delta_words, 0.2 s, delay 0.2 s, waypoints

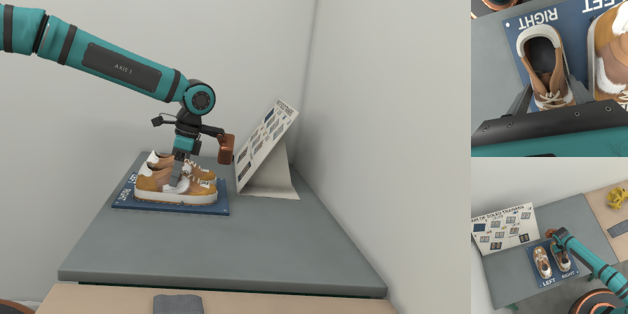R -131 324 994, -18 98 -1, -7 -1 100, 70. Camera 394, 2 24 97, 99 -10 0

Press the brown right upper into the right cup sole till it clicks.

R right 1 up 5 tipright 1 close 10
